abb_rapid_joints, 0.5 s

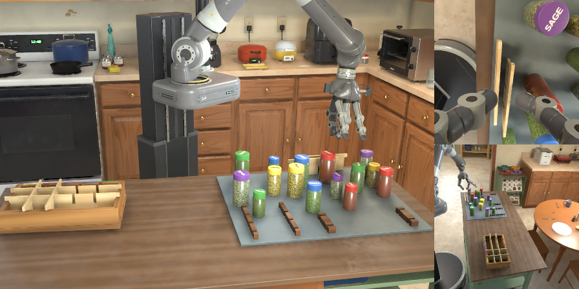R joints -33 34 -8 101 -22 57 47, 564 202 152, 2 -17 -98, 85 -52 11, 20, tips 0 -23 176, 30 122 160, 0 20 178, -30 125 157. Torso joints 885. Base. Camera 1414 -1100 660, -69 63 -35, 67 74 0
MoveAbsJ [-32.6,33.8,-7.7,100.8,-22.1,57.1,47.4], vmax, fine, tool0;
g_MoveTo 19.7;
Set_thumb [0.0,-22.7,175.6];
Set_index [30.3,121.8,159.6];
Set_middle [0.0,20.3,178.3];
Set_ring [-30.3,124.5,156.9];
Set_torso [885.2];
Set_base [0.0,0.0,0.0];

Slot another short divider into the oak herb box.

MoveAbsJ [-33.7,36.2,-7.4,98.0,-21.7,57.4,49.1], vmax, fine, tool0;
g_MoveTo 20.1;
Set_thumb [0.0,-22.2,175.6];
Set_index [30.3,125.8,155.7];
Set_ring [-30.3,124.6,156.8];
Set_base [-0.1,0.0,0.0];
